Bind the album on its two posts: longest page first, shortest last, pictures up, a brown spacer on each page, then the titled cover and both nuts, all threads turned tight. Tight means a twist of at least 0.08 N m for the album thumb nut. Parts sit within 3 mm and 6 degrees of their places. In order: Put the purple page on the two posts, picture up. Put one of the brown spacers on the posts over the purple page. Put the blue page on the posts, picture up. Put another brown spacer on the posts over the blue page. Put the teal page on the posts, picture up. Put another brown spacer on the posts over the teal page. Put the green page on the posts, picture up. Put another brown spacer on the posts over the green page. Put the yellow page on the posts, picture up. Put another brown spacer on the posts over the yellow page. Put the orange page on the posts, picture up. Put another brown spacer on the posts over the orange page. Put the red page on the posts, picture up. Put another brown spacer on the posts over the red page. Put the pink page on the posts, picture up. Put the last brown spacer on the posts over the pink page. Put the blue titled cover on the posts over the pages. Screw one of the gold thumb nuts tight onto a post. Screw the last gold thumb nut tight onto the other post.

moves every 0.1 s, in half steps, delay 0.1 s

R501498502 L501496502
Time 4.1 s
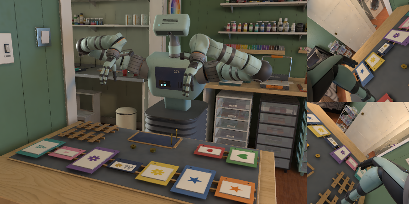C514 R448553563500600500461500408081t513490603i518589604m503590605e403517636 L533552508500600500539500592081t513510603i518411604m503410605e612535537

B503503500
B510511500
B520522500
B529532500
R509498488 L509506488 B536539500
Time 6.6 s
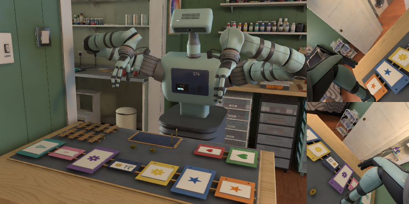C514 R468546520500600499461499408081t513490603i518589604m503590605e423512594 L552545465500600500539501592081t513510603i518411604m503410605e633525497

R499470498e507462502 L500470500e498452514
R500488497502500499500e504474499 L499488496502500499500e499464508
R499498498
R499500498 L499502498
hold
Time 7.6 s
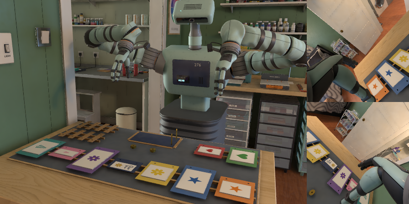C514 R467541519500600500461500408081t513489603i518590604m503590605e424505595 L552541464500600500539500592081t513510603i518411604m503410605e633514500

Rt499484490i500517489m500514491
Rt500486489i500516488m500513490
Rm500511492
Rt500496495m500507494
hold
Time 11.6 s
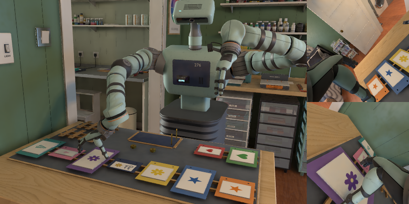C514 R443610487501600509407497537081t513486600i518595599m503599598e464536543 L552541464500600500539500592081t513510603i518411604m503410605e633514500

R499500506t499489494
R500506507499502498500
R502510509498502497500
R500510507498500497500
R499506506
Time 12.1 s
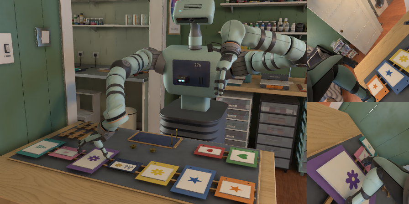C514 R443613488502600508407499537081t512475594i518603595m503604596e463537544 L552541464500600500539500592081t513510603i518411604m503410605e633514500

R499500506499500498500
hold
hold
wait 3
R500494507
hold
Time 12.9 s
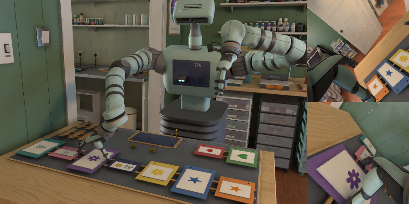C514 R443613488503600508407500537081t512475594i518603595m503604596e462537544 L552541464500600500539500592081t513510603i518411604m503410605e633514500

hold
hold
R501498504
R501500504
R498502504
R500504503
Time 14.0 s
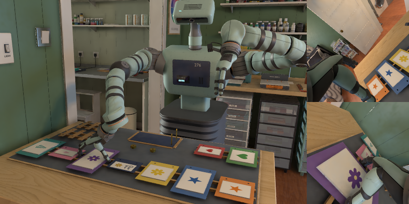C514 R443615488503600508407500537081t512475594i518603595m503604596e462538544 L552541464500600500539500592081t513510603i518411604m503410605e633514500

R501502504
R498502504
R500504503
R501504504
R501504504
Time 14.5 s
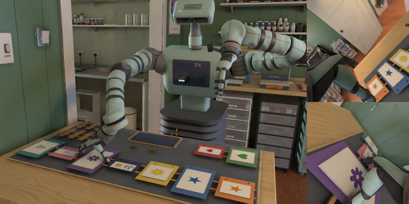C514 R443617488503600508407500537081t512475594i518603595m503604596e463540544 L552541464500600500539500592081t513510603i518411604m503410605e633514500

R499504506t501500500
R499504506
R498504504
R500496503t500501501
hold
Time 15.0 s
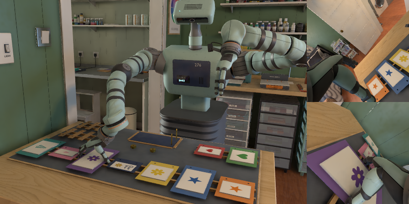C514 R443618488503600508407500537081t513474593i518604595m503605595e464541544 L552541464500600500539500592081t513510603i518411604m503410605e633514500

R498498504t500501501
hold
hold
Rt500501501
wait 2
R500492503502502503500t500501500
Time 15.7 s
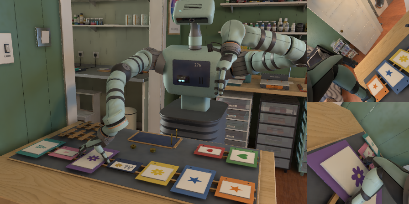C514 R443618488503600508407500537081t513474595i518604595m503605596e463541544 L552541464500600500539500592081t513510603i518411604m503410605e633514500

R500486503504502505500
hold
Rt500499500
Rt500499500
R498496504
hold
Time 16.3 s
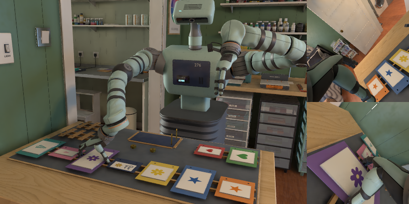C514 R443617488501600510408497538081t513475595i518604595m503605596e465541543 L552541464500600500539500592081t513510603i518411604m503410605e633514500

Rt500503502i500498502m500497503
Rt500505503i500496503m500495504
Ri500496503m500495504
Ri500495504m500494504
Rt500499499i500499500m500499500
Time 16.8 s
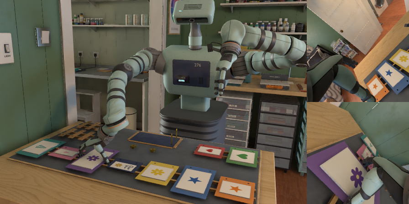C514 R443616488501600510408497538081t513478597i518601597m503601599e465541543 L552541464500600500539500592081t513510603i518411604m503410605e633514500

R501498504t500501500i500498500m500499499
Rt500502501i500497501m500498500
Rt500505503
Rt500504502
R499496506
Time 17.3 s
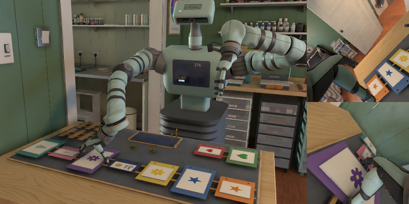C514 R443616488501600510408497538081t513478597i518600598m503600600e465541543 L552541464500600500539500592081t513510603i518411604m503410605e633514500

Rt500503501
R498494504
R500492503
R501488504
R501486504
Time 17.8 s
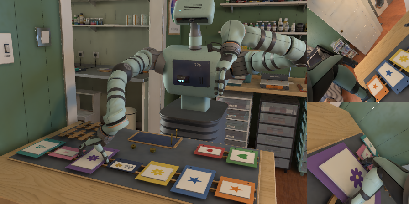C514 R443616488501600510408497538081t513479597i518600598m503600600e465540543 L552541464500600500539500592081t513510603i518411604m503410605e633514500

R498484504
R499484506
R501486504
R501486504
R501480504
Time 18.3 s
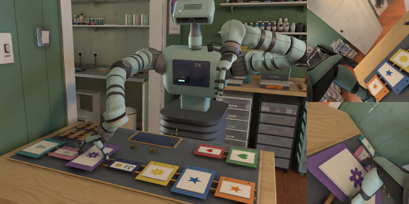C514 R443613488501600510408497538081t513479597i518600598m503600600e464537543 L552541464500600500539500592081t513510603i518411604m503410605e633514500

R502472506500502500500
R505466514500508500500
R510464520500512500500
R515462526500516500500
R519462531500520500500t498502501m500497501
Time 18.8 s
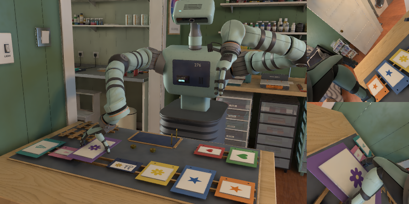C514 R445604492501600509411497546081t513479597i518600598m503600600e460529545 L552541464500600500539500592081t513510603i518411604m503410605e633514500

R522466539500524500500
R524472542502528499500
R527480542502530499500
R527486542500528500500
R526492543500528500500t501502501
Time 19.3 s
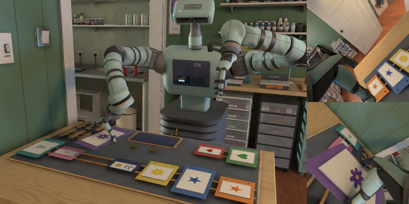C514 R452598502503600508425497566081t512479597i518600598m503600600e456521548 L552541464500600500539500592081t513510603i518411604m503410605e633514500

R524496542502530499500
R526498541502528499500
R527498542502528499500
R527498542502528499500
R526498543500528500500
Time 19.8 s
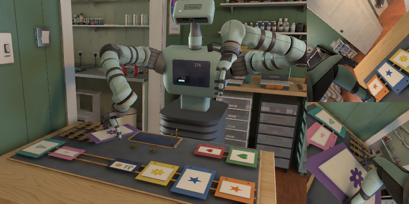C514 R460598513506600507446497584081t513479597i518600598m503600600e450521551 L552541464500600500539500592081t513510603i518411604m503410605e633514500

R524498542500528500500
R526496541502528499500
R527498542502528499500e475520519
R527498542500528500500
R524498542500528500500
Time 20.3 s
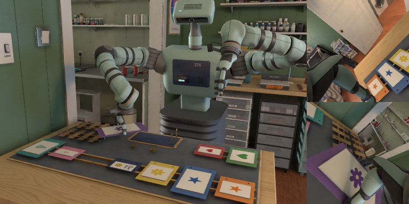C514 R467598523507600505470497595081t513479597i518600598m503600600e443524557 L552541464500600500539500592081t513510603i518411604m503410605e633513500

R526498541502528499500
R526496541502528499500
R527496542499528498500
R527498542499528498500
R526498541502528499500
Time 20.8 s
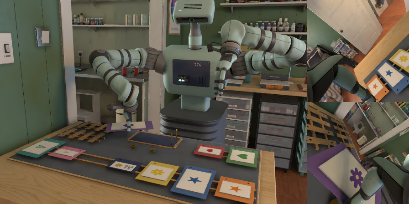C514 R474598534508600503496498600081t513479597i518600598m503600600e435529564 L552541464500600500539500592081t513510603i518411604m503410605e633513500

R527500542502528499500
R527502542502528499500
R526502541502528499500
R526504541500528500500
R525508539500526500500
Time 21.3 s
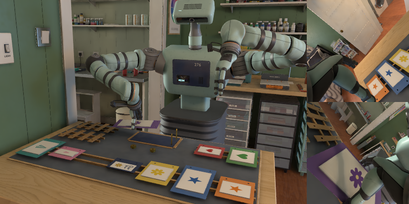C514 R481599544509600501520497598081t513479597i518600598m503600600e430534571 L552541464500600500539500592081t513510603i518411604m503410605e633513500

R521510534502522499500
R517508525502518499500
R512506519500514500500
R508506514
R505504506499502498500
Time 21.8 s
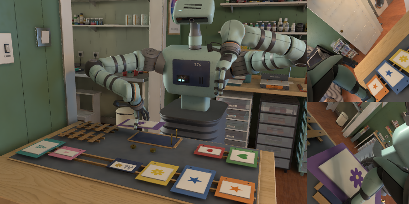C514 R485602551509600500537497593081t513479597i518600598m503600600e427540577 L552541464500600500539500592081t513510603i518411604m503410605e633513500

R502502503
Rt498502501
hold
hold
hold
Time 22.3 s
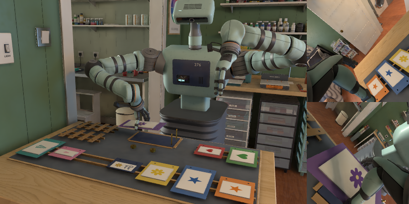C514 R486602551510600500537497593081t512479597i518600598m503600600e427541578 L552541464500600500539500592081t513510603i518411604m503410605e633513500

Rt501502501
hold
R500498500
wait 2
R501496502
R507496500501500502500
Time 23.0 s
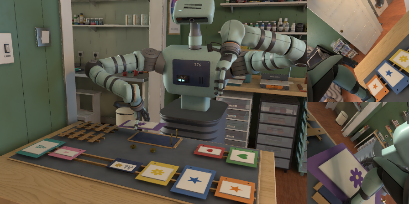C514 R486602551510600500537497593081t513479597i518600598m503600600e427541578 L552541464500600500539500592081t513510603i518411604m503410605e633513500

R516498498
R526498495501502502500
R534498492500502503500
R538498491500500503500
R540498490502500503500
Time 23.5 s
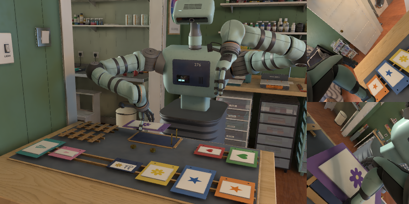C514 R493603549507600501538497593081t513479597i518600598m503600600e431544572 L552541464500600500539500592081t513510603i518411604m503410605e633513500

R540498490
R537498492500500503500
R528498494500500503500
R520498497
R510502500
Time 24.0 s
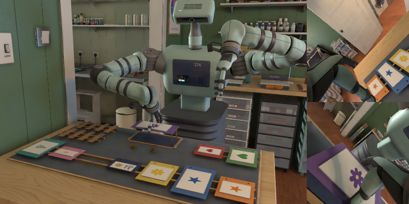C514 R502603546505600502538496592081t513479597i518600598m503600600e437546565 L552541464500600500539500592081t513510603i518411604m503410605e633513500

R501506502
R500508503
R500508503
R500508503
R500508503
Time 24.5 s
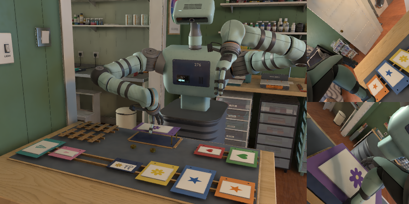C514 R502606546505600502538496592081t513479597i518600598m503600600e437548565 L552541464500600500539500592081t513510603i518411604m503410605e633513500

R498506501
R498502501
R501500502
hold
hold
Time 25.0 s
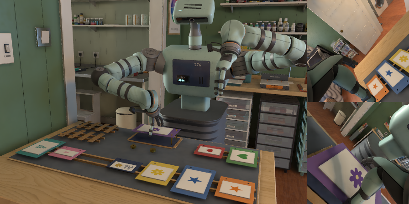C514 R502607546505600502538496592081t513479597i518600598m503600600e438548565 L552541464500600500539500592081t513510603i518411604m503410605e633513500

R501498504
hold
R500500503
R498502501
R500504500
R501502502t499503501m501498501
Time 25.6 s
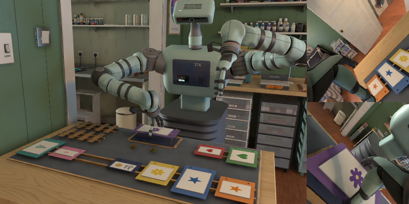C514 R502608546505600502538496592081t513479597i518600598m503600600e438549565 L552541464500600500539500592081t513510603i518411604m503410605e633513500

hold
hold
R500504503
R500512503501500502500
R500520503
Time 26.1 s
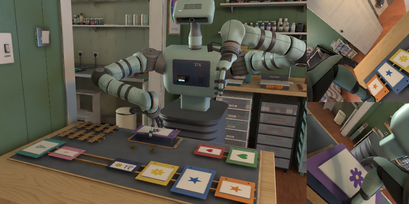C514 R502609546505600502538496592081t513479597i518600598m504600600e438549565 L552541464500600500539500592081t513510603i518411604m503410605e633513500

R501524502
R501520502
R500514503
R500506503
hold
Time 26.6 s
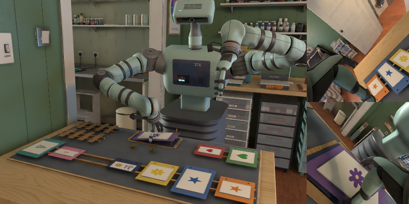C514 R502615546504600503538496592081t513479597i518600598m504600600e439552565 L552541464500600500539500592081t513510603i518411604m503410605e633513500

hold
Rt500502501i500498501m499498500 L500502500500504500500
Rt500501500i500499500m500499500 L500510497500510500500
R500496503501500502500t500499500i500501500m500501500 L504520492497520500500
Rt499498499i500501499m501501499 L504530489497528500500
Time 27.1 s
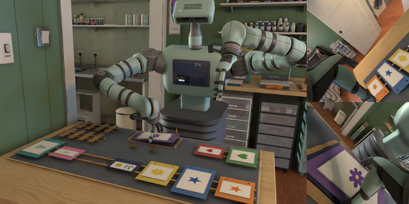C514 R502615546504600503538496592081t513480597i518600597m504600599e439552564 L552543463500600500545500590081t513510603i518411604m503410605e635516500

R501488502t499497498i500502498m500502498 L505536486499534498500
R501478502t499497498i500503498m500503498 L505540484499536498500
R498462501t500497498i500503498m500504497 L505542484497536500500
R497450502500496500500 L506542485497538500500
R492450506500488500500 L505542486497538500500
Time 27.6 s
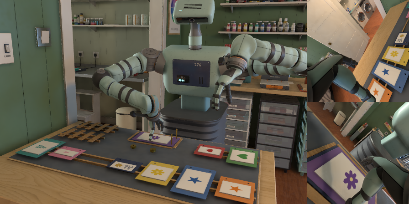C514 R502611546504600503538496592081t512476595i518604595m504604597e439550564 L553553459501600498568500573081t513510603i518411604m503410605e638524501

R487456510500482500500 L503542485497538500500
R483466513500474500500m500499500 L505542484497538500500
R478476514500468500500 L505540484497538500500
R475482514501464502500 L505542484497538500500
R474482515501464502500 L505542484496538498500
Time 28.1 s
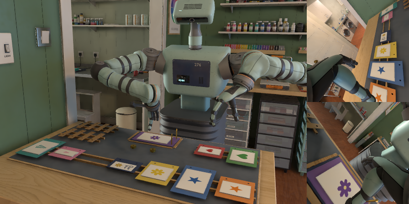C514 R498601548503600503519496598081t512475594i518604595m504605596e437540563 L555565454500600496590501544081t513510603i518411604m503410605e639533501

R475484517500464500500 L505542484497538500500
R477486515500464500500 L503540485497538500500
R475490517501464502500 L505540486496538501500
R474492515501464502500 L506542485496538501500
R474494515498462501500 L505542484497538500500
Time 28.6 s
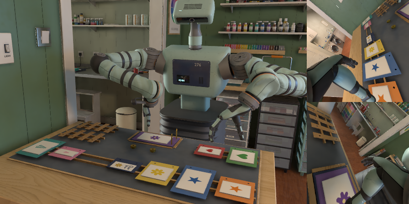C514 R491597552501600504484496599081t512475594i518604595m504604596e438531561 L556578449498600494600502509081t513510603i518411604m503410605e634543499

R475496517498462501500 L505542484497538500500
R475498517501464502500 L505540484496536501500
R477498515501464502500 L503540485496534501500
R477496515500464500500 L503538488497530500500
R475494517500464500500 L504534492499524498500
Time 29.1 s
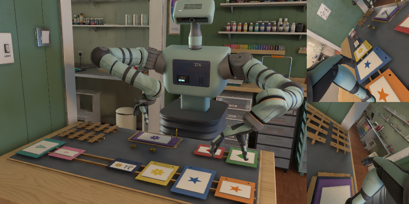C514 R483597556499600504448496585081t512475594i518604595m504604596e439522561 L558591443494600493596503471081t513510603i518411604m503410605e622551496

R475492517498464501500 L500524497499514498500
R475492517498464501500 L500514500497506500500
R475492517500464500500 L501506502
R475490517500464500500 L500500503500500500500
R477490515498464501500 L500496503
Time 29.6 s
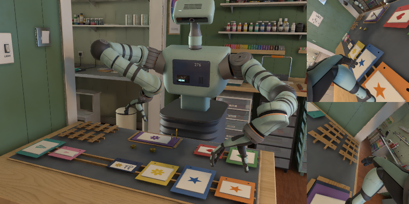C514 R476595560498600503422497562081t512475594i518604595m504604596e439514563 L558597442494600493592503462081t513510603i518411604m503410605e618553496

R477494515498466501500
R480500513501472502500
R486504511501478502500
R490508507500486500500
R495508504
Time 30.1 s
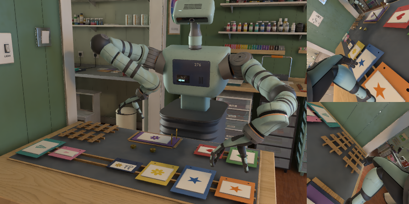C514 R471595563497600502409496540081t512475594i518604595m504604596e439510564 L558597442494600493592503462081t513510603i518411604m503410605e618553496

hold
hold
hold
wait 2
L499494506
hold
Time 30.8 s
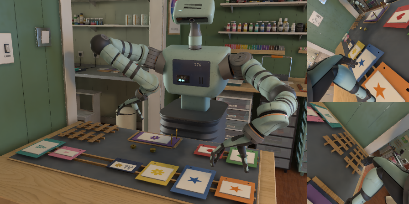C514 R471597563497600502408496538081t512475594i518604595m504604596e438511564 L558597442494600493592503462081t513510603i518411604m503410605e618553496

L501494504
hold
hold
hold
B500493500
B501479500
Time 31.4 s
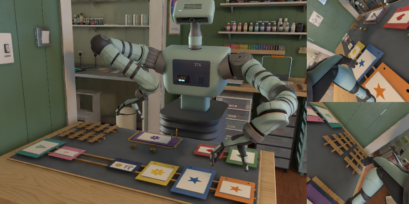C514 R471597563496600502408496538081t512475594i518604595m504604596e437511565 L558597442494600493592503462081t513510603i518411604m503410605e618553496

B501463501
R486502508499498498500 B502454501
B502452501
B501459501
B501472500
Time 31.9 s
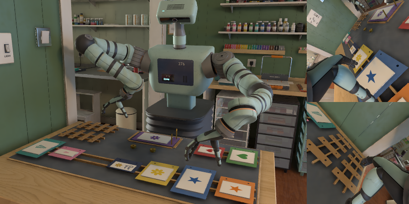C514 R447597572498600502407497537081t512475594i518604595m504604596e417511572 L535596451495600493592502462081t513510603i518411604m503410605e597553505

hold
hold
hold
hold
hold
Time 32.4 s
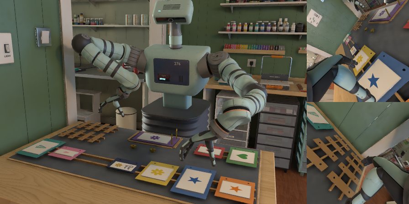C514 R448596572496600502407496537081t512475594i518604595m504604596e414511573 L535597451493600493592503462081t513510603i518411604m503410605e595553505

hold
hold
hold
hold
hold
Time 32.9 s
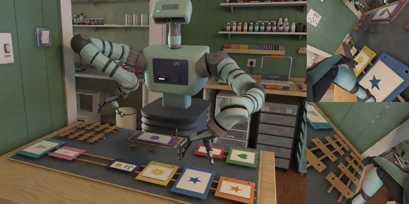C514 R446597572497600502407496537081t512475594i518604595m504604596e414511573 L534597452494600493592503462081t513510603i518411604m503410605e594553505

hold
Lt500503499i500496498m500498499
Lt500510495i500488494m500492496
Lt499516491i500483489m500485491
Lt498516489i500482487m500484489
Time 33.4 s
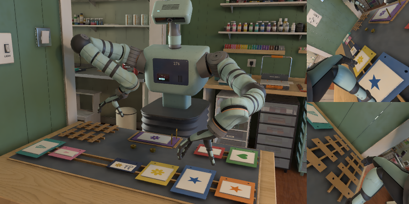C514 R446597572497600502407496537081t512475594i518604595m504604596e414511573 L534596452494600493592503462081t513517601i518406602m503406603e594553505

Lt500512490i500487489m500490492
Li500495494m500492493
Li500497496
hold
hold
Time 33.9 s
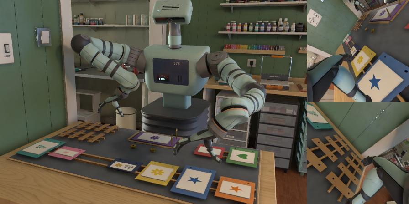C514 R446597572497600502407496537081t512475594i518604595m504604596e414511573 L534597452494600493592503462081t513531590i518391590m503390591e594553505

Rt501502501i499498502m499492502
Rt503506504i497493505m499465502
Rt500511507i496488508m500442485
Rt498513507i496487507m502445468
Rt499510505
Rt502505503m502489482
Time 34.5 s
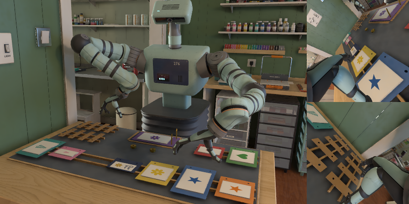C514 R446597572497600502407496537069t512486601i514592603m504543577e414511573 L534597452494600493592503462081t513531589i518390589m503389591e594553505

hold
Rt500501500m500499495
Rt499500500m500499496
Rt499502501i500498501 Li500500501m500501501
R500506503t499509500i500489498 L500506503t500496504i500505504m500505504
